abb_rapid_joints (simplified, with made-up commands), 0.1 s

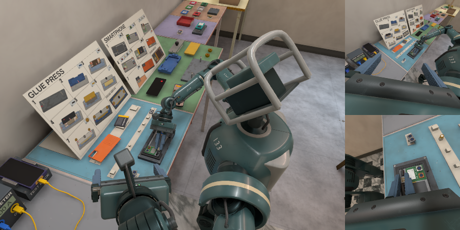R joints 75 66 -99 117 -64 41 -55, 372 -135 45, -1 73 -69, 99 -7 -9, 12. L joints 57 96 1 108 -36 86 -25, 293 314 492, 47 -72 -50, -87 -48 -12, 110. Torso joints 487. Base. Camera 138 585 932, 18 -72 -67, -96 -27 4
T_ROB_R: MoveAbsJ [75.5,66.0,-99.0,116.7,-63.7,41.1,-55.1], v10, fine, tool0;
T_ROB_R: g_MoveTo 12.2;
T_ROB_L: MoveAbsJ [56.8,96.1,1.1,107.8,-36.1,85.6,-24.5], v10, fine, tool0;
T_ROB_L: g_MoveTo 110.0;
Set_torso [487.1];
Set_base [0.0,0.0,0.0];

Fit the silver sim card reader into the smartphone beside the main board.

T_ROB_R: MoveAbsJ [75.2,65.9,-99.0,116.4,-63.7,41.0,-55.4], v20, fine, tool0;
T_ROB_R: g_MoveTo 10.8;
Set_base [-0.1,0.0,0.0];
